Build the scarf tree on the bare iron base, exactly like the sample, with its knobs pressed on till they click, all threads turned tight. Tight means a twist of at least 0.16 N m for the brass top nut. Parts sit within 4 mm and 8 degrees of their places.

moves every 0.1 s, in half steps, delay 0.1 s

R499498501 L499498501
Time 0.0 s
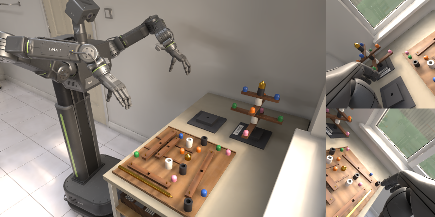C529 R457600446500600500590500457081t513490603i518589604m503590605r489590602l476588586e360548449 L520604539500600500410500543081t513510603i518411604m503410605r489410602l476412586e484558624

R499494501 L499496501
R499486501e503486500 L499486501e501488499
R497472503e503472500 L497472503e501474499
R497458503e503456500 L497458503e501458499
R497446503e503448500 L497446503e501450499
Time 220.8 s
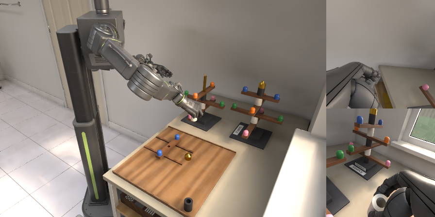C529 R540640501517589542593500462022t513519604i520552605m505556605r492534550l483534545e487569428 L505634606565551443442485420081t513510603i518411604m503410605r489410602l476412586e387611606

R530388582500490500500e551456537
R530390584500490500500e553454541
R531392586500490500500i499495498r499501499l500501499e554450548
R533394587500490500500e556442560
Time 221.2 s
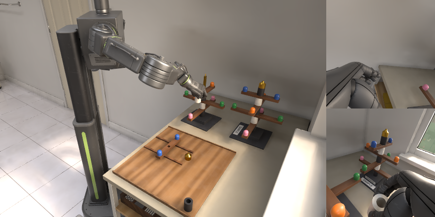C529 R544623513515589543594500467022t513519604i520551605m505556605r492534548l483534544e494563433 L505634606565551443442485420081t513510603i518411604m503410605r489410602l476412586e387611606

R534398592500490500500e555442567
R534408594e553450577
R533430590501496499500e546462575
R528454576r500501499
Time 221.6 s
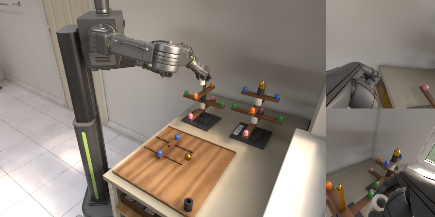C529 R551606528512589543596500472022t513519604i520552605m505556605r491535547l482535543e504554444 L505634606565551443442485420081t513510603i518411604m503410605r489410602l476412586e387611606

R517474550
hold
R500496506
hold
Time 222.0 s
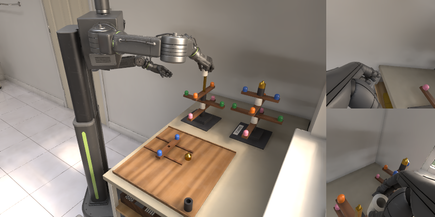C529 R554600539512589544596500473022t513519604i520552605m505556605r492535547l482535543e508551453 L505634606565551443442484420081t513510603i518411604m503410605r489410602l476412586e387611606

hold
hold
hold
hold
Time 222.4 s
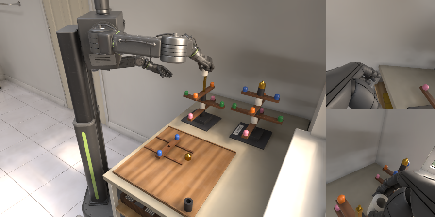C529 R554600539512589544596500473022t513519604i520552605m505556605r492535547l482535543e508551453 L505634606565551443442484420081t513510603i518411604m503410605r489410602l476412586e387611606

R497500497
hold
hold
hold
hold
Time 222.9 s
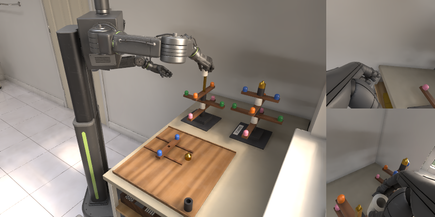C529 R554600539512589544596500473022t513519604i520552605m505556605r492535547l482535543e508551452 L505634606565551443442484420081t513510603i518411604m503410605r489410602l476412586e387611606

R504500518493500501500
R509502538487500501500
R513504554483500502500
R514506556483500502500e523480577
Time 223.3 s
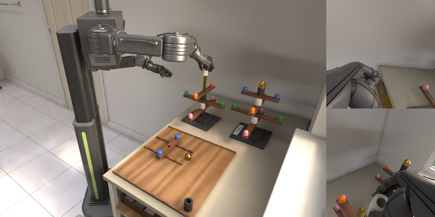C529 R556601543511591539596499473022t513519604i520552605m505556605r492535547l482535543e511551459 L505634606565551443442485420081t513510603i518411604m503410605r489410602l476412586e387611606

R509510538487500501500e515474557
R504512518e508480531
R500516503t499516496i499496499m499489495r500501500e503494511
R499514496
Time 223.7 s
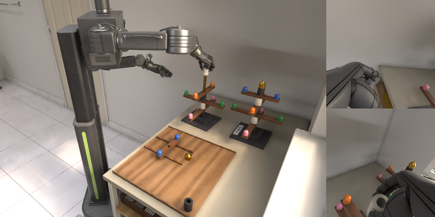C529 R557603548511594534596498473022t513519604i520552605m505556605r492535547l482535543e513548467 L505634606565551443442484420081t513510603i518411604m503410605r489410602l476412586e387611606

R497514497
R499518499
R497536500
R497558500
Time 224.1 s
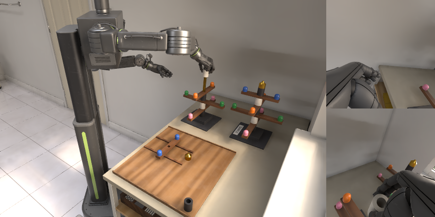C529 R558606548511593534596498473022t512519604i520552605m504555605r492536547l482535543e513549467 L505634606565551443442484420081t513510603i518411604m503410605r489410602l476412586e387611606

R497584497e501546513
R497600497e500554514
R497594497e498550513
R497576497
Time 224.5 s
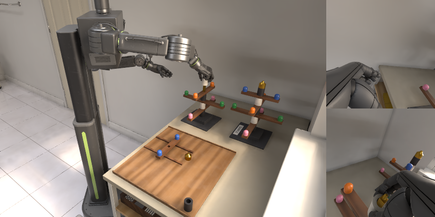C529 R557623548511594534596498473022t512519604i520552605m504555605r492536547l482535543e513558469 L505634606565551443442484420081t513510603i518411604m503410605r489410602l476412586e387611606

R497544497
R497520497
hold
hold
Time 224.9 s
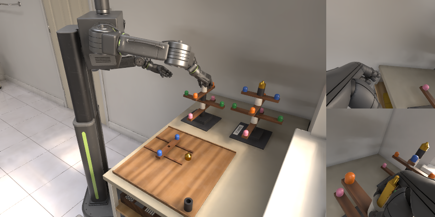C529 R557628548511593534596498473022t512519604i520552605m504555605r492536547l482535543e513561470 L505634606565551443442484420081t513510603i518411604m503410605r489410602l476412586e387611606

hold
Rt500508498i500498499m500494498
R499498499500498500500t499500500i500499500m500499500
Rt500499500i500501500m500501500
Rt500499500i500502500m500502500
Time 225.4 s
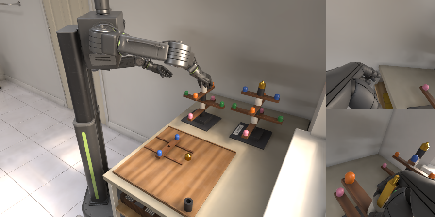C529 R557628548511594534597498474025t512517604i520552605m504556605r492536547l482535543e513561470 L505634606565551443442484420081t513510603i518411604m503410605r489410602l476412586e387611606

Rt500499500i500503500m500502500
R496496496t500498500i500503500m500503500
R489482477t500492500i500512501m500509500r500499503l500500502
R482466454500502500500t501492500i500514501m501511500l500499503
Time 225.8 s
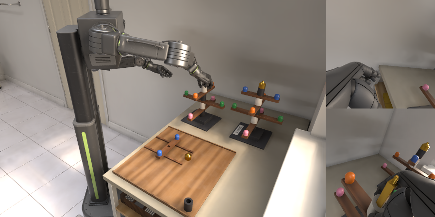C529 R557628547511594534597498474029t512516604i520555605m504559605r492536547l482535543e513561470 L505634606565551443442484420081t513510603i518411604m503410605r489410602l476412586e387611606

R461452427t501495500i500512500r500498506l500498505
R442450406r500500503l500499503e472464400
R424466393r500500503l500500503e461472391
R417488389r500500502l500500502e451482390
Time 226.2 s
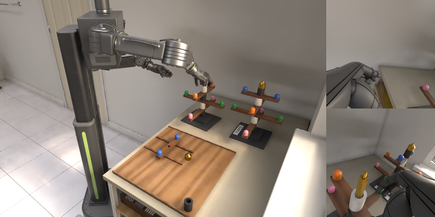C529 R549620533511593534596498473047t513510604i520569605m505569606r492535552l482533547e509556454 L505634606565551443442484420081t513510603i518411604m503410605r489410602l476412586e387611606

R417516389e442500392
R418536393r500500502l500500501e435516399
R421556396r500500501l501500501e430526409
R421570399500504503500e430530420
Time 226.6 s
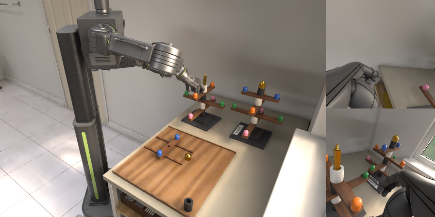C529 R537624517511593534596498473047t513510604i520569605m505569605r492535554l482533549e501556440 L504634606565551443442484420081t513510603i518411604m503410605r489410602l476412586e387611606

R425576403497510503500r500499501
R425580406496518504500
R428582409493524504500
R429584410493528504500
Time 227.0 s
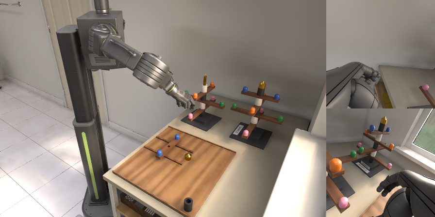C529 R525637500512594532594499467047t513510604i520569605m505569605r492534555l482533550e490562428 L504634606565551443442485420081t513510603i518411604m503410605r489410602l476412586e387611606

R430584412491530505500e443546469
R430586412491532505500e439548470
R430588412491530505500e434550474
R433588415493526504500e434544477
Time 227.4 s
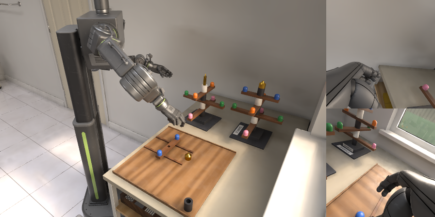C529 R513651485514596525587500451047t513510604i520569605m505569605r492534556l482533550e479570422 L505634606565551443442484420081t513510603i518411604m503410605r489410602l476412586e387611606

R444582429496518504500
R458570446497510503500
R475546471
R488524487
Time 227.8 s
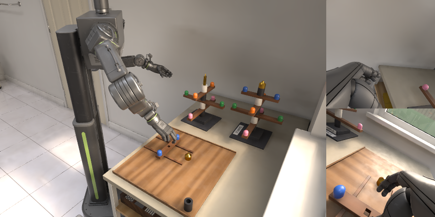C529 R504665473515596522582500442047t513510604i520569605m505569605r492534556l482533550e470576419 L504634605565551443442485420081t513510603i518411604m503410605r489410602l476412586e387611606

hold
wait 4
R500498503
hold
R500498503
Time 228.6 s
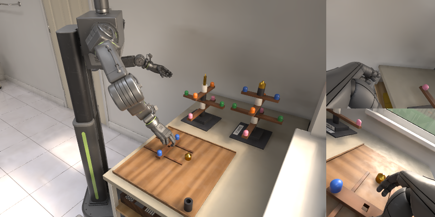C529 R504667472515597521582500442047t513510604i520569605m505569605r492534556l482533550e470577419 L504634606565551443442485420081t513510603i518411604m503410605r489410602l476412586e387611606

hold
hold
R500516500500502500500t500505500i500495500m500495500
R501534501
R501548501t500505500i500495500m500495500e498536516
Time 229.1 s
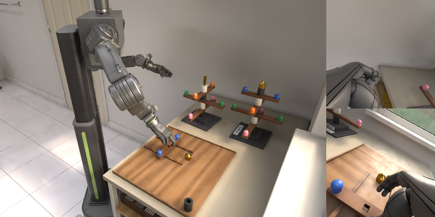C529 R504668472515597521581500442043t513511604i520567605m505567606r492534556l482533550e470579420 L504634606565551443442485420081t513510603i518411604m503410605r489410602l476412586e387611606

R499548501t500504500i500495500m500494500
R497538500t500504500i500495500m500495500
R497524500t500504500i500495500m500494500
Rt500504500i500495500m500494500
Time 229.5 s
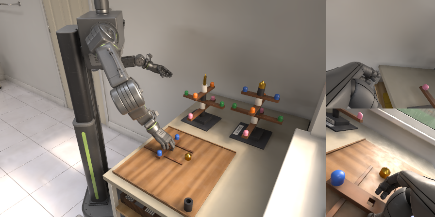C529 R504675472515597521581500441033t513516604i520561605m505561606r492534556l482533550e470583422 L505634606565551443442485420081t513510603i518411604m503410605r489410602l476412586e387611606

Rt500504500i500495500m500494500
Rt500504500i500495500m500494500
Rt500499500i500495500m500500499
Rt500507498i499498499m500496498
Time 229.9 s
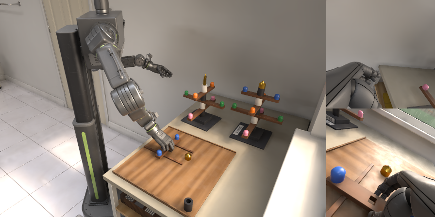C529 R504677472515597521581500442025t513518605i520556605m505556606r492534556l482533550e470584422 L504634606565551443442485420081t513510603i518411604m503410605r489410602l476412586e387611606

R500500500t501516496i499495498m500494497r500500498l500500498
Rt502523494i498493498m500491497
R500496503t502520495i499492498r500500497
R505474509i499491497m499490496l500500498
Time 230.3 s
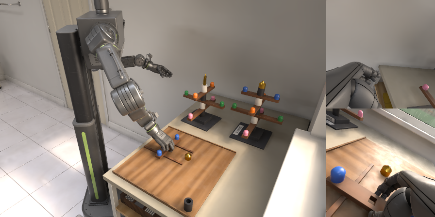C529 R504677472515597521581500442023t513520604i520556605m506556605r492534554l482533548e470584422 L504634606565551443442485420081t513510603i518411604m503410605r489410602l476412586e387611606

R514448520499498499500m499489496r500500498
R530420538499488499500r500500498l501500498
R544402555500476500500e520460492
R552394567500464500500t501519494r500500498l500501498e526452492
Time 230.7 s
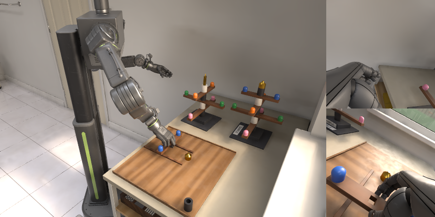C529 R506670475515597521582500443023t513520604i520556605m505555605r492534552l482533546e470582421 L504634605565551443442485420081t513510603i518411604m503410605r489410602l476412586e387611606

R555394569500458500500e527450494
R552398569501454499500r500500498l500500498e526450495
R550402565501452499500
R546406561501452499500r500501498l500501499
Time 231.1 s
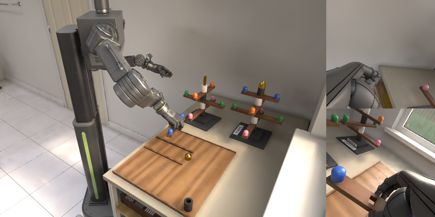C529 R515652486509597523593500463023t513520604i520555605m505555605r492534550l482534544e475574420 L505634606565551443442485420081t513510603i518411604m503410605r489410602l476412586e387611606

R546410558500452500500
R542414556500452500500
R542416556501450499500
R542418556501452499500r499501499l500500499
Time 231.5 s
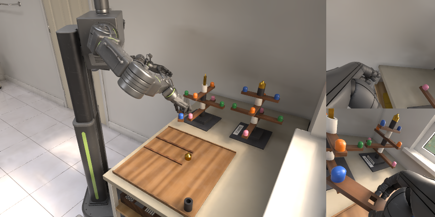C529 R524635498501597525600500494023t513520604i520555605m505555605r492534548l482535543e480564421 L505634606565551443442485420081t513510603i518411604m503410605r489410602l476412586e387611606

R544418555501452499500e535448517
R544420555500452500500
R545420556500452500500
R546422561500452500500
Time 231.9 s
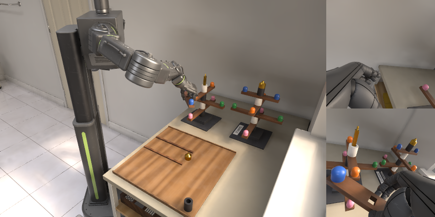C529 R531624506495597525598500519023t513520604i520555605m505555605r491535547l482535543e485558423 L505634606565551443442485420081t513510603i518411604m503410605r489410602l476412586e387611606

R548422565500452500500
R552426569501452499500
R556428574501452499500
R563434581500452500500
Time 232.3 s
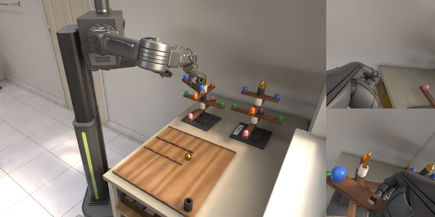C529 R540609518487597522587500549023t513520604i520555605m505555605r491535547l482535543e495546432 L505634606565551443442485420081t513510603i518411604m503410605r489410602l476412586e387611606

R568438590500452500500
R575448600500454500500
R576458604503458500500
R567474594503470500500
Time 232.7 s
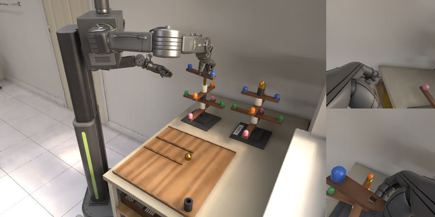C529 R553599533481597517570501571023t513520604i520555605m505555605r491535547l482535543e507544449 L505634606565551443442485420081t513510603i518411604m503410605r489410602l476412586e387611606

R552486578e538516593
R531496548501494499500e522504561
Re510500531
hold
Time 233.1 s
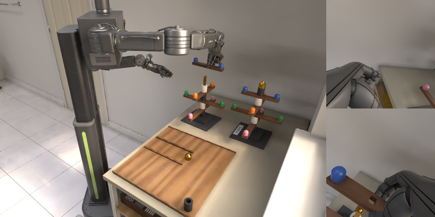C529 R562597546479596516562501578023t513520604i520555605m505555605r491535547l482535543e511546461 L505634606565551443442484420081t513510603i518411604m503410605r489410602l476412586e387611606

hold
hold
hold
hold
